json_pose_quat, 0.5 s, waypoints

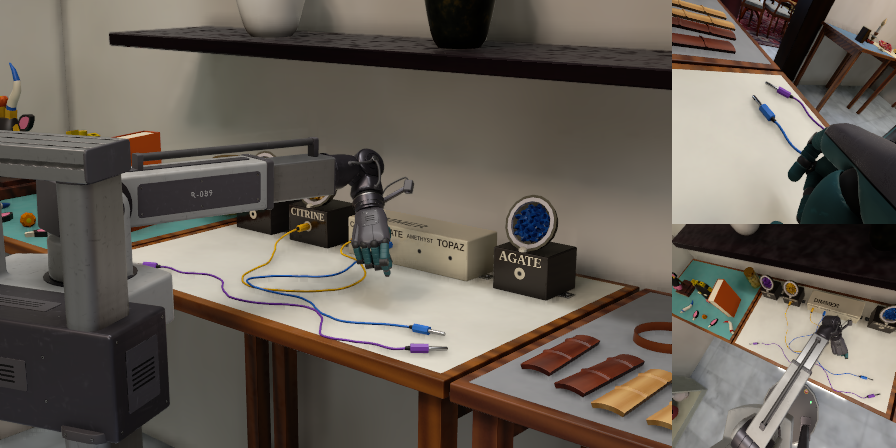R 498 -390 62, 7 -21 -98, -95 -30 -1, 20, tips 16 20 105, 17 75 106, 6 36 87, -9 32 78, -18 32 70. Base. Camera -1407 -1095 674, 89 38 -24, 39 -92 -1
{"arm": {"position": [0.498, -0.390, 0.062], "rotation": [0.062, 0.800, -0.589, 0.091], "gripper": 0.020, "thumb": [0.016, 0.020, 0.105], "index": [0.017, 0.075, 0.106], "middle": [0.006, 0.036, 0.087], "ring": [-0.009, 0.032, 0.078], "little": [-0.018, 0.032, 0.070]}, "base": [0.000, 0.000, 0.000]}

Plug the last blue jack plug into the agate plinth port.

{"arm": {"position": [0.366, -0.492, 0.033], "rotation": [0.088, 0.646, -0.755, 0.073], "index": [0.016, 0.075, 0.105], "ring": [-0.009, 0.032, 0.077]}}
